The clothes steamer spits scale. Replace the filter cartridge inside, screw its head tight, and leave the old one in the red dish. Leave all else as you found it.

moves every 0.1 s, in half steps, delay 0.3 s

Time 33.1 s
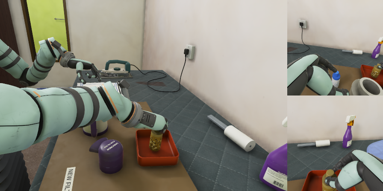C523 R513573360520575563595501469006t514526604i513552605m506538552e449519276 L454553408547564439421500438026t513487605i513434606m505463563e362567453

R497496499t499500500i500501500 L556518512508500507500i500503500
R500492500t500499500i500502500 L554518513509500504500t500496499i500506499m500501500
R500482500t500499500i500502500 L546518510508500503500t500499500i499500500m500500501
R495470498499498498500t500495500i500506500m500500501e504478498 L536518509506500504500
R484456495492492497500t499489500i500511500m500499504 L526516507504500503500i500497500
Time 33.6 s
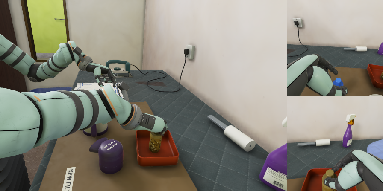C523 R513573360520575563595501469009t514524604i513553605m506538552e449520276 L470559411543571444421499439019t513483604i513440605m506463562e373561453

R472450489483482497500t499484500i500516500m500500505 L517514507503500501500i500499500
R455464482471468497500t499482500i500518500m500500505 L506514504
R443480475462458497500t499481500i500519500m500500505 L501510502
R436488472455452496500t500482499i500516499m500499504 L500504500
R432492472453450497500t500488499i500511499m500499503
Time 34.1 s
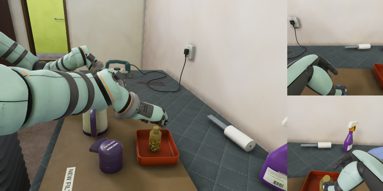C523 R507564357514582556598495483032t513509605i513570606m506537557e448509271 L477565413541574447421500439019t513483605i513438605m506463563e377558452

R430492473453450497500m500500502
R431492474455450496500
R439494477458454497500
R447496480463460498500
R461500486475474499500
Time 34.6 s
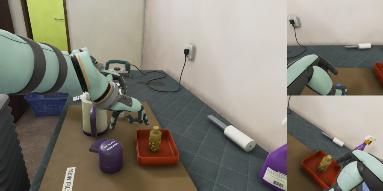C523 R491563349501597524596493526058t513491604i513587604m506537562e445499266 L478566413541574447421500439019t513483605i513438605m506463563e377559452

R477504494487486500500
hold
R496500500497498499500
hold
hold
